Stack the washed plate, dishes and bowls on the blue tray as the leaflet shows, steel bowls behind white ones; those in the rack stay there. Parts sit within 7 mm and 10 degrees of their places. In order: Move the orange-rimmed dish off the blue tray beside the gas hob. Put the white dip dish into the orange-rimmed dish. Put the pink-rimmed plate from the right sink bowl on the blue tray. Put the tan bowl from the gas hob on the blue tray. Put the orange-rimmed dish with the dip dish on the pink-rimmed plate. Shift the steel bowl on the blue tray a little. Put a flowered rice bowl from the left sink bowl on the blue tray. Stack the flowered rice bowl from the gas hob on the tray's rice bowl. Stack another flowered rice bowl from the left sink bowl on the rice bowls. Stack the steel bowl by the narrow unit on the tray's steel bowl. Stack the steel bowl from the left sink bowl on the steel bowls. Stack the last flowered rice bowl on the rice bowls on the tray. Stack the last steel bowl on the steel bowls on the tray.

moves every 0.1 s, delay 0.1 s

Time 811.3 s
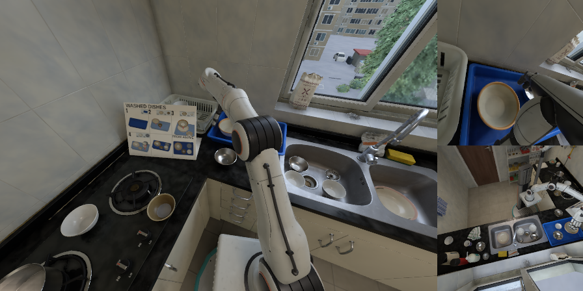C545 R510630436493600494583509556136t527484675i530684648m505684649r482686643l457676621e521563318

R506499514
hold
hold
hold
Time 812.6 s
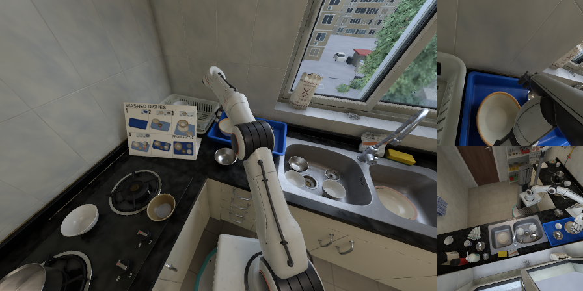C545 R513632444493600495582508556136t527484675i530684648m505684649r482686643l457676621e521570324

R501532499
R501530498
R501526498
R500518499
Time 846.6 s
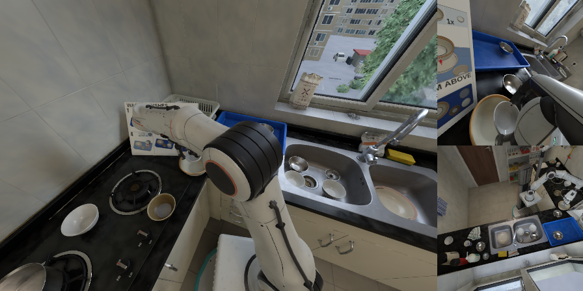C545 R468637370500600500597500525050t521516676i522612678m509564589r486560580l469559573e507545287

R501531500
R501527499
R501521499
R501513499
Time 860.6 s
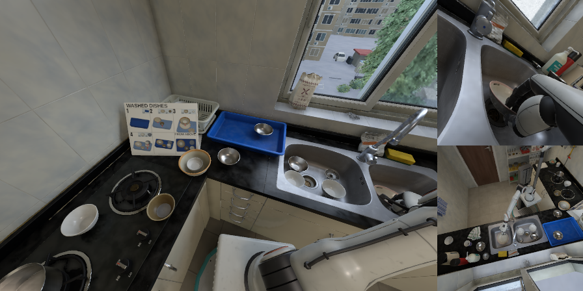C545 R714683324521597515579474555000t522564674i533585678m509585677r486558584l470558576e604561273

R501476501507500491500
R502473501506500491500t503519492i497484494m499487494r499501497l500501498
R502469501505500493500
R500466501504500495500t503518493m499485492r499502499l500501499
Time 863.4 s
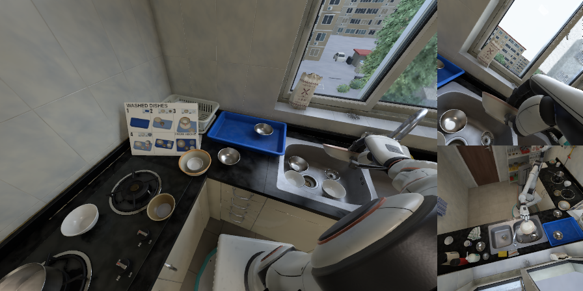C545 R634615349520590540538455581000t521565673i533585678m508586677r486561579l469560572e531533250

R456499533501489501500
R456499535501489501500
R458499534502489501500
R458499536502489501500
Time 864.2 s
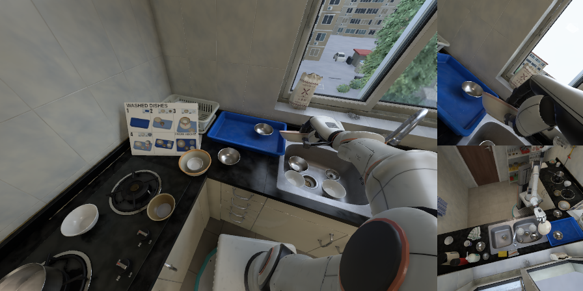C545 R597615379507590543513457589000t521565673i533584678m508586677r486561579l469560572e534533247

R459499537502490500500
R460498536502490501500
R459498536502490502500
R459498536502490501500
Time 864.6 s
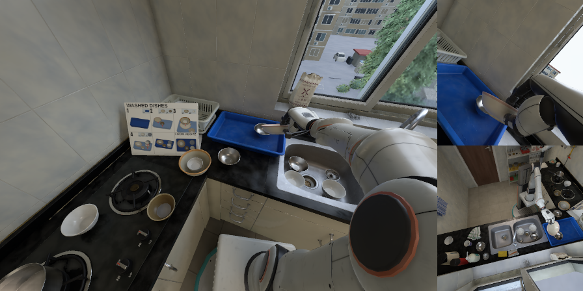C545 R579615395500590543499457590000t521564674i533584678m509585677r486561579l469560572e540532253

R459498536503489501500
R459499537503489501500
R460500536502490501500
R460500536502490501500
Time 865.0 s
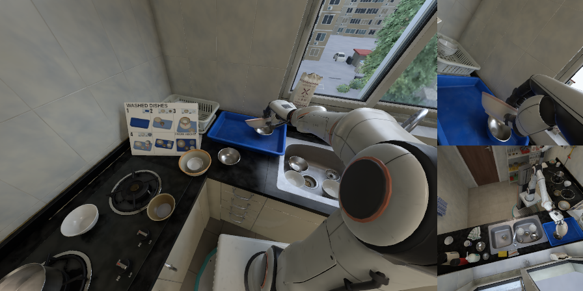C545 R561616411494590543486457589000t521564674i533584678m509585677r486561579l469560572e544533264

R460501536503490501500
R459503537503490501500
R459507536502490502500
R461511535502490502500
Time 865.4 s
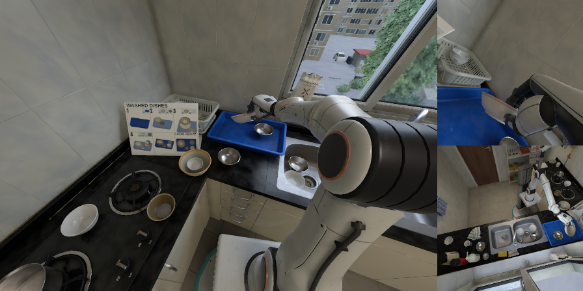C545 R544618427488590541473457586000t521564674i533584678m509585677r486561579l469560572e546535278

R465517532503491501500
R472522525503493501500
R483524514
R493520506
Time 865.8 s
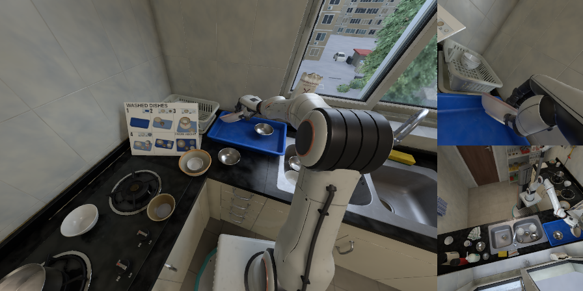C545 R530626439483590540463457582000t521564674i533584678m509585677r486561579l469560572e546542294

R498509501
R500501500502499501500
R501498499
R501498499501500501500
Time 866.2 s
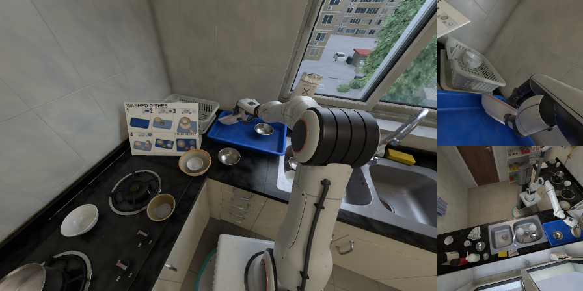C545 R528630441482589541462455581000t521564674i533584678m509585677r486561579l469560572e546543298

Ri497484493m498483490
hold
R501497498
hold
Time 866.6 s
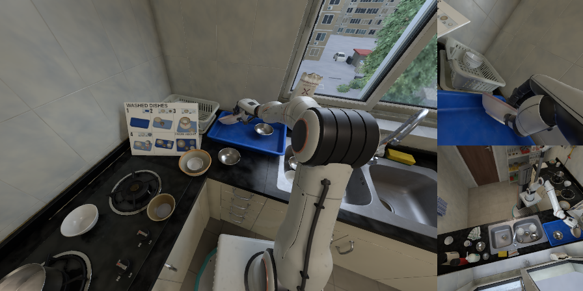C545 R528631441481589541463455581000t521564674i533584678m508585677r486561579l469560572e546544298

hold
hold
R502508498
R503517497
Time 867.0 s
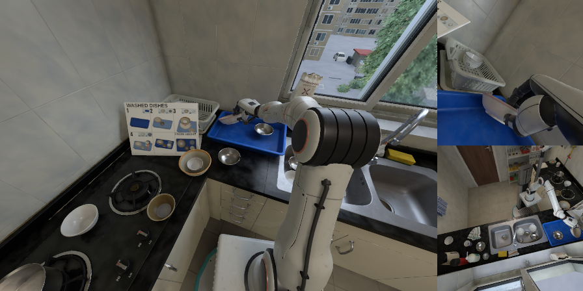C545 R529631440481589541463455581000t521564674i533584678m508585677r486561579l469560572e546543297

R504523496
R504522496
R503521496
R502519497
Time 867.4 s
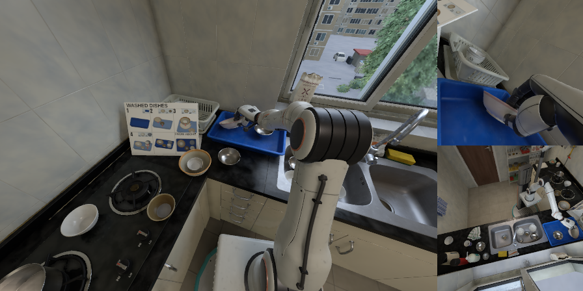C545 R530641439481589541463455581000t521563674i533583677m508584676r486561579l469560572e547545301

R502518497
R502519497
R501516497t503518493m500487493
R501513498
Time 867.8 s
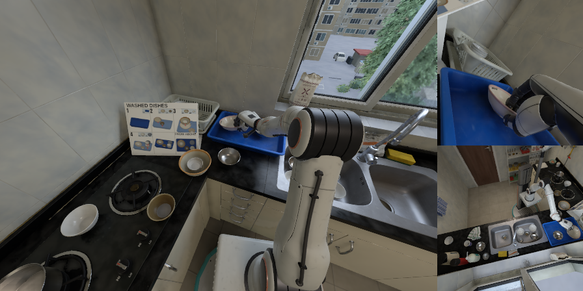C545 R531649439481589541463454581000t521561675i532582677m508582675r486561579l469560572e548548304

R501510498
R500509499
R500505499
Rt502521491i498487495m499490494
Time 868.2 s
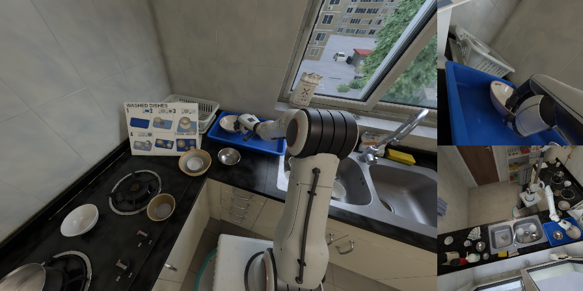C545 R531654438481589542463454581000t522561675i532582676m509581674r486561579l469560572e548549307

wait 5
R501499499
hold
hold
hold
R498499496
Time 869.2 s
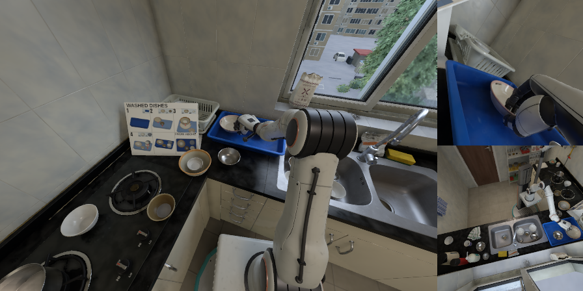C545 R531655438481589542463454581000t521561675i532582676m509581674r486561579l469560572e548550307

R496499495
R496498496t502522491i498486495m499490496
hold
hold
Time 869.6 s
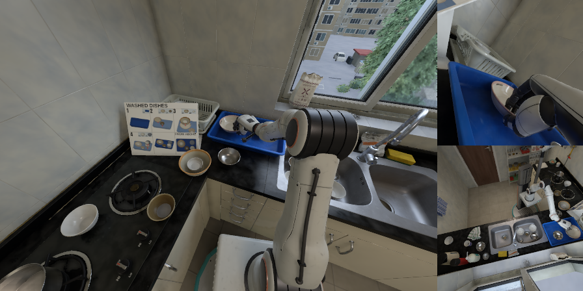C545 R529654437481589542463454581000t521561675i532582677m509580674r486561579l469560572e548549306

hold
Rt501512496i499493498m500496498
Rt500501500i500501500m501500500
Rt500499500m500501500
Rt500499500i500502500m500502500
Rt500499499i500502500m499502500
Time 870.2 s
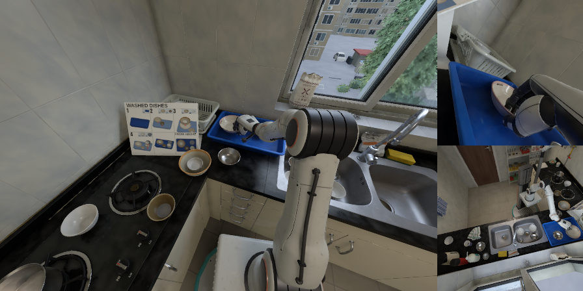C545 R529654437481589542463454581003t521558676i532584677m509581674r486561579l469560572e548549306

Rt500498499i500503500m500503500
Rt500485500i500509501m500511502r500498505l501497503
Rt500476501i501515501m500517503l500498504
Rt500475501i501519501m500521503r500497510l501497508
Rt500479500i501520500m500521501r500499506l500499505
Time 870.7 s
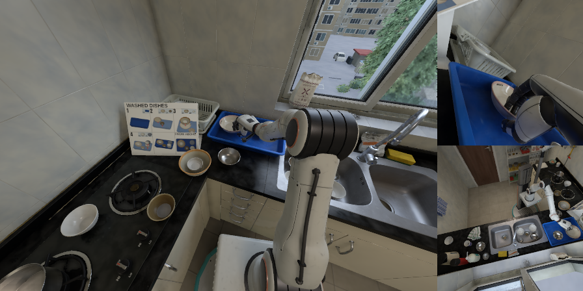C545 R529654437481589542463454581026t521545676i533593678m509592676r486559583l469557575e548549306

Rt500483500i500519500m500520501r500500505
Rt500477500i500519500m500519500r500500503l501500502
Rt500471500i500518500m500518500r500500503l501500502
Rt500466499i500518500m500518500r500500503l501500502
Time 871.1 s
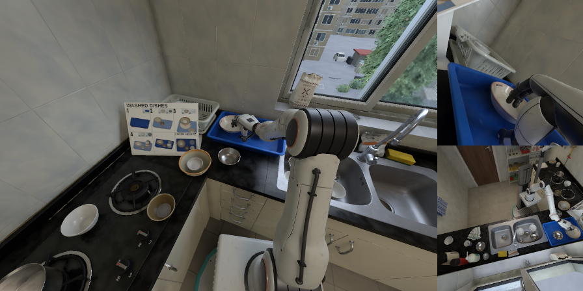C545 R529654438481589542463454581071t522526676i533618678m509619678r486558590l469556580e548549306

Rt500459497i500517500m500518500r500499502l500500503
R501507497t501458495i500511501m500516500r500499502
Rt501461494i500507500m500509500
Rt501465493m500502500l501499501
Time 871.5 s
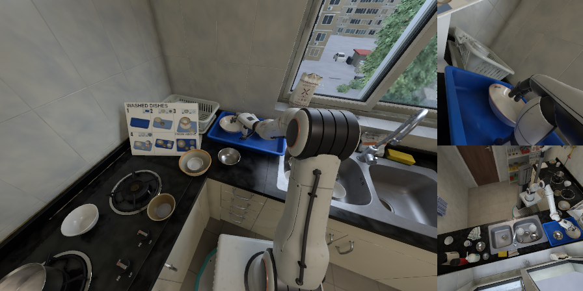C545 R529651438481589542463454581113t522506677i534641678m509641678r486557593l469556584e547548305

Rt500467492i500499499m500497500
Rt500468491
Rt499468490
Rm500499500
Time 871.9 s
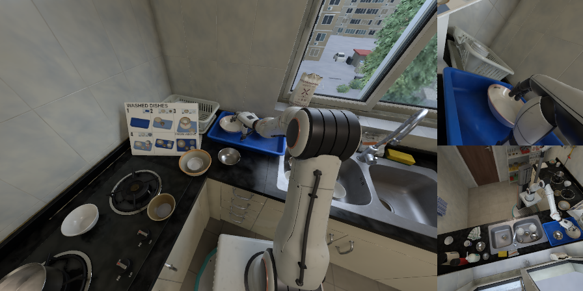C545 R529650438482590540463456582126t523494677i533641678m509642678r486557594l470555585e547548305

Rt498474491
hold
Rt498478492
R501516495t497480492
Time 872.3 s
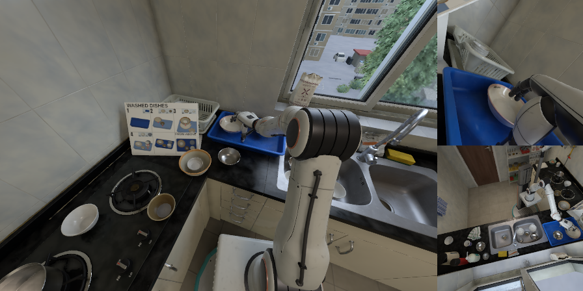C545 R529650438482590539463457582133t523487676i534641678m509642678r486557594l470555585e547548305

R502512493t497481493
R504503490t497483494
R505492489t497487495
R504477491t499496498
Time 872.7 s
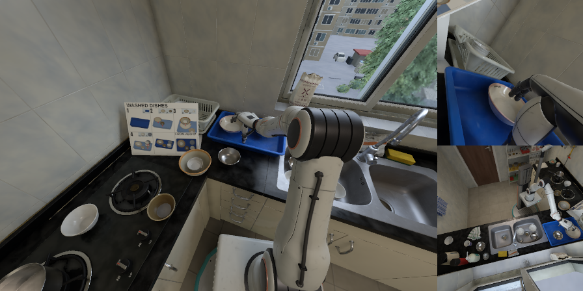C545 R530650436483591539463458583136t521476672i534641678m509642678r486557594l470555585e547547303

R500463490503498501500t500511504
R494457487501496499500t502518506
R485462478499493498500t502517505
R475476466498489496500t501510503
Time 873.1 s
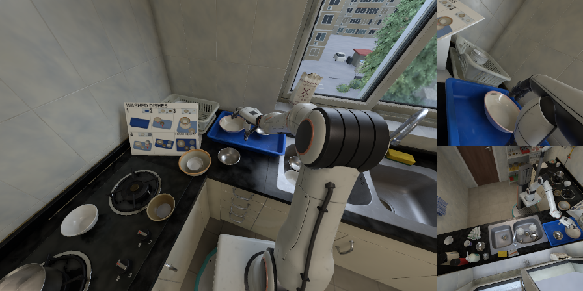C545 R530637432481589541460455580136t520482674i534641678m509641678r486557594l470555585e546542294

R469487458498485496500
R468493457497484496500
R468496456497484495500
R467497455497484495500
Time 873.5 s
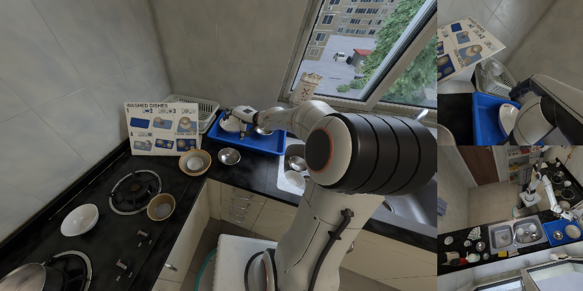C545 R517630415480591535443460572129t521491677i534641678m509641678r486557594l470555585e544536282

R466497455496484496500
R468498456496484496500
R468499456496484495500
R467499456496484495500
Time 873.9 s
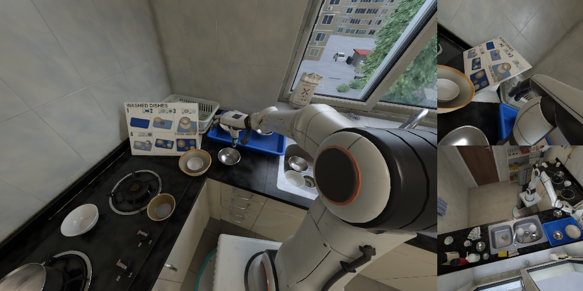C545 R503629396480594528425467558128t521492677i534641678m509641678r486557594l470555585e541534271

R467499456496485496500
R466499455496484496500
R466499455496484496500
R467499456497484495500
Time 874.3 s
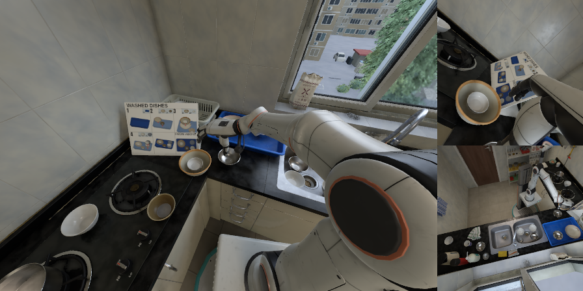C545 R489629376482596520412475540128t521492677i534641678m509641678r486557594l470555585e540532262

R467499456497484495500
R466499455496484496500
R467499456496485496500
R466499455497484496500
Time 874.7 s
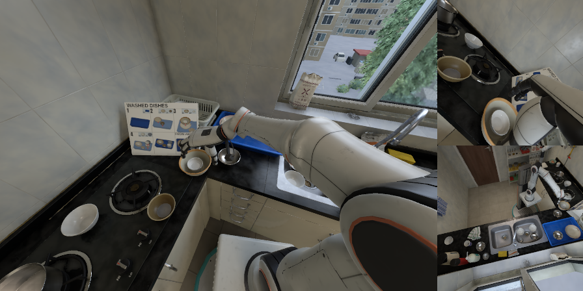C545 R474629357486598513403484519128t521492677i534641678m509641678r486557594l470555585e541532256

R466499455497484496500
R467499456497485496500
R466500455496485496500
R466501455496484496500
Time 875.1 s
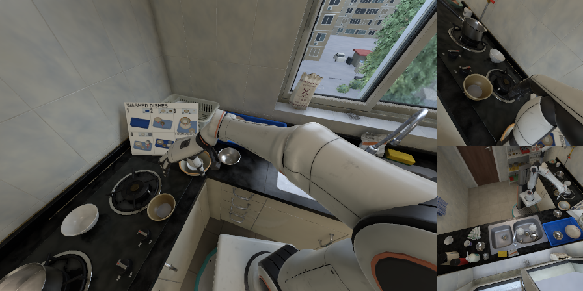C545 R460630337491599507400492497128t521492677i534641678m509641678r486557594l470555585e542532253

R467502457497485496500
R467504457497485496500
R471507462497487497500
R480510473498491499500
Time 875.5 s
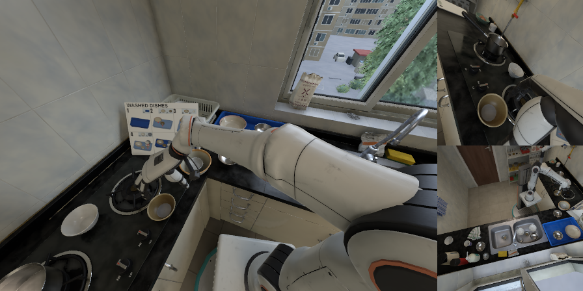C545 R446631318499600502403499475128t521492677i534641678m509641678r486557594l470555585e540532256

R490508485498495500500
R496503494
hold
R501500501
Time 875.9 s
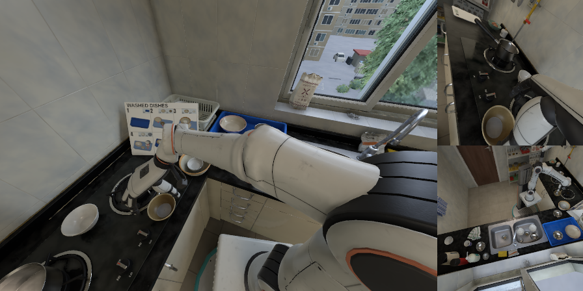C545 R440634310501600500406501466128t521492677i534641678m509641678r486557594l470555585e537532259

hold
R501505501500499501500
R501514503500496501500
R502523505500494501500
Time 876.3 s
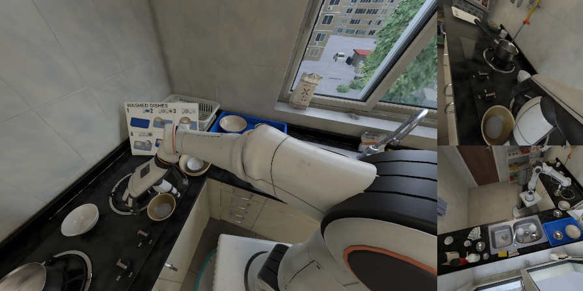C545 R440635310500600500406500465128t521492677i534641678m509641678r486557594l470555585e537532260

R502529504500495500500
R501527503500497500500
R501520501
R502511500
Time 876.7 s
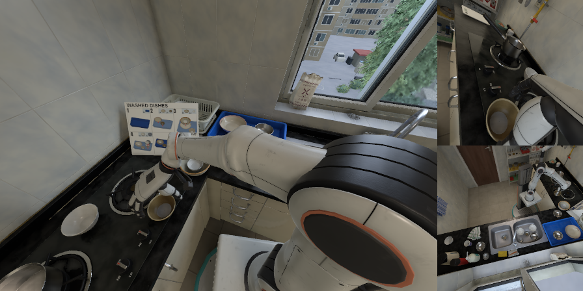C545 R440646312500600499409500459128t521492677i534641678m509641678r486557594l470555585e531533266

R502504499
hold
hold
hold
hold
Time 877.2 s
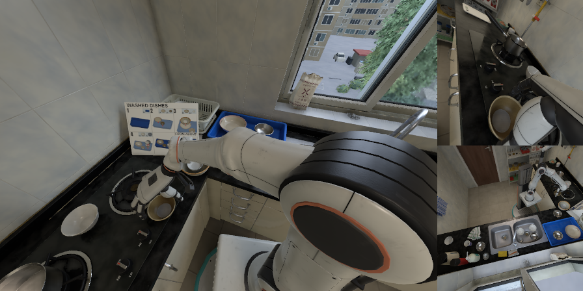C545 R440650312500600499409499459128t521492677i534641678m509641678r486557594l470555585e530534267

hold
R500499501
hold
R501500500
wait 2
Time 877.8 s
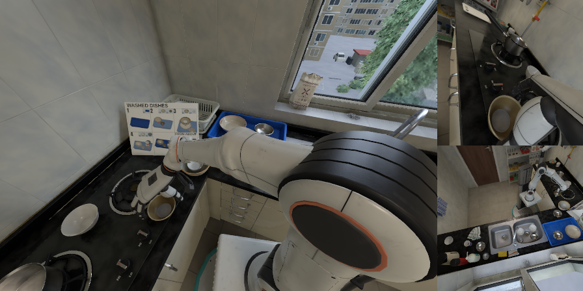C545 R440650312500600499409499459128t521492677i534641678m509641678r486557594l470555585e530534267

Rt500501500i500496500m500497500
R501499500t500504500i500494500m500495500
Ri500494500m500495500
Rt500503500i500494500m500495500
Rt500503499i500494500m500495500
Ri500499500m500495500
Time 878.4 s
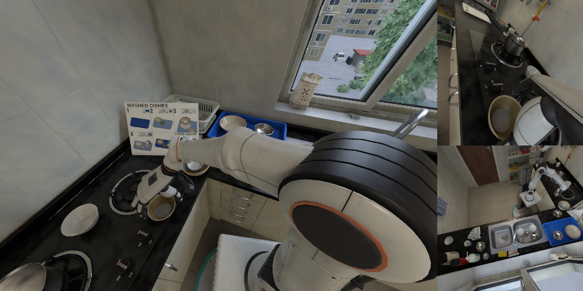C545 R440650312500600499409499459118t521496677i533634678m509636678r486557594l470555585e530534267

Rt500503500m500495500
Rt500506500m500495500
Rt500506500m500495500
Rm501500500
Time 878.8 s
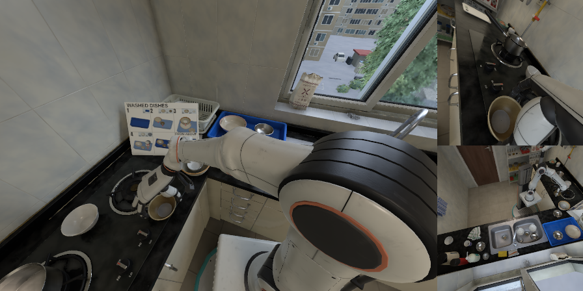C545 R440650312500600499409499459110t521500677i534632678m509630678r486557594l470555585e530534267

Rt500501500i500498500m500499500
Rt500506501i500496501m500497500r500500498l500501499
Rt500512501i500493501m500493500r500500496l501500496
Rt501515501i500493501m500492500r500500496l501501496
R501497500m500492499r500500496l501501496
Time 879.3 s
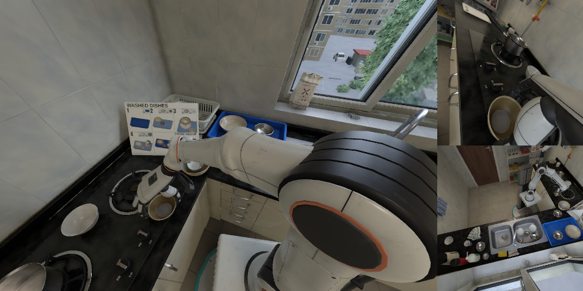C545 R440650312500600499409499459103t521504677i534630678m509628678r486557591l470556582e530534267

R501487500t501515500i499493500m500491499r500500496l501501496
R501475500r500500496
R506465505r500501496l500501497
R513462512500501500500r500501496l500501497
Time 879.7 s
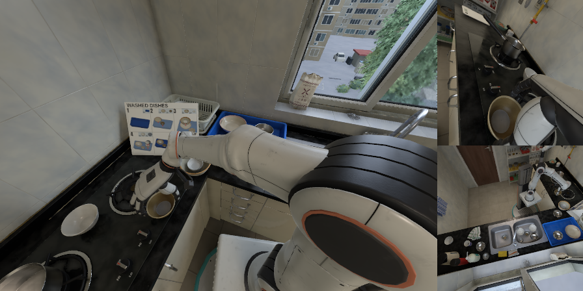C545 R441643313499600500409499459102t522505677i534629678m509628678r486557587l470557578e532533265

R523470524500503500500
R533482534500504500500t500514501r499501496l500501497
R537492539500505499500
R538496539499505499500
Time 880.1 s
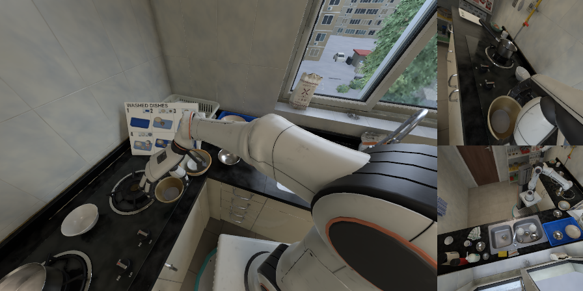C545 R452632324498600500407498463102t522505677i533629678m509627678r486558582l470558574e536533262

R539497539500504499500t500515500r500502498l500501498
R539498540500504498500
R539499540500505498500
R538500539500505498500r499502499
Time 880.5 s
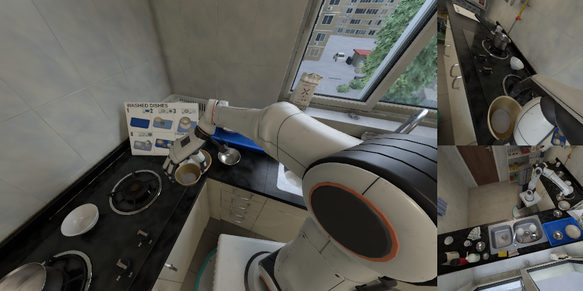C545 R468631341498600500405498469102t522505677i533629678m509627678r486560580l469559572e536533266

R539500539501504499500
R539500540501504499500
R538500539500504498500
R539500539500505498500
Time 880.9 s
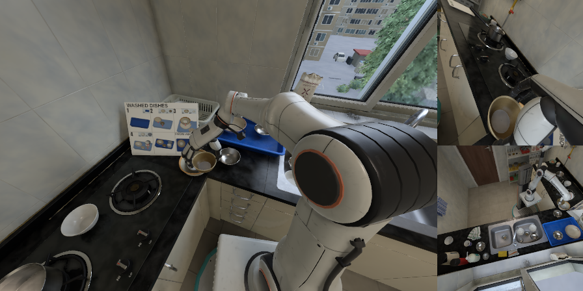C545 R484631358498600500403498476102t522505677i533629678m509627678r485561579l469560572e536535275

R539500539501505499500
R539500539501504499500
R539500540501504499500
R538500539500505499500
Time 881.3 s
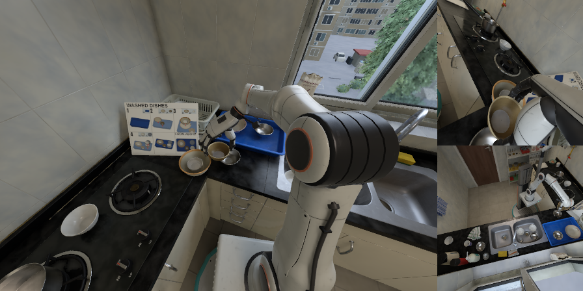C545 R500630376499600500402499482102t522505677i533629678m509627678r485561579l469560572e538538287

R538500538501505499500
R539500539501505499500
R537500538501504499500
R537501537501504499500
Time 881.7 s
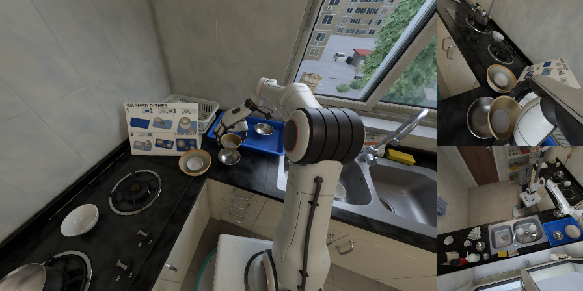C545 R516630393499600499401499490102t522505677i533629678m509627678r485561579l469560572e543545300

R538502538501505499500
R538502538501505499500
R536504537501504499500
R535506535501504500500
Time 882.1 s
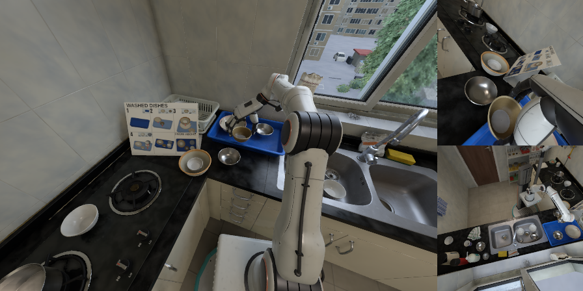C545 R533631410499600500400499496102t522505677i533629678m509627678r485561579l469560572e549555314

R526509526501503500500t499515501i500494501
R518510517501502499500
R507507508
hold
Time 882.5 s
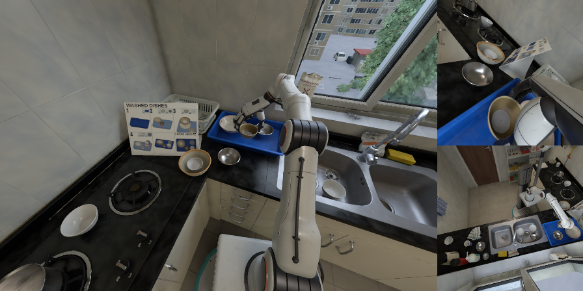C545 R543636420499600499400499500102t521505677i534629679m509628678r485561579l469560572e555568325

hold
R500498498
R500500499501500500500
R501510499
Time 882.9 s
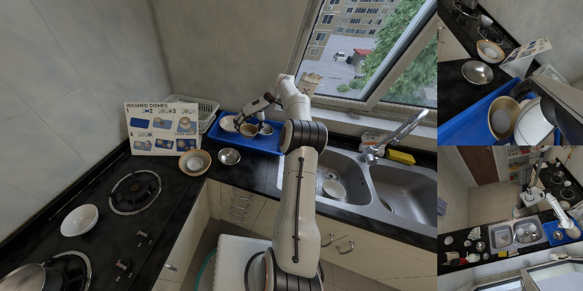C545 R543636420500600500400500500102t521505677i534629679m509628678r485561579l469560572e555569325

R501522498
R500528498
R500527499
R500521499
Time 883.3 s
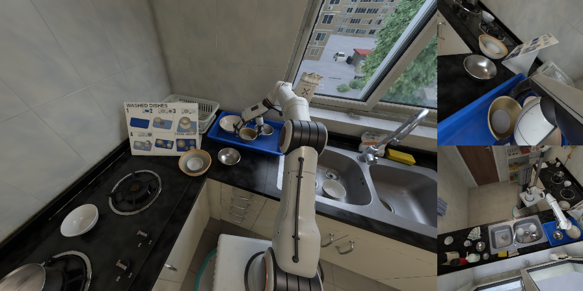C545 R543646420500600500400500500102t521505677i534629679m509628678r485561579l469560572e555569325

R500513499
hold
R501500498t501515500
hold
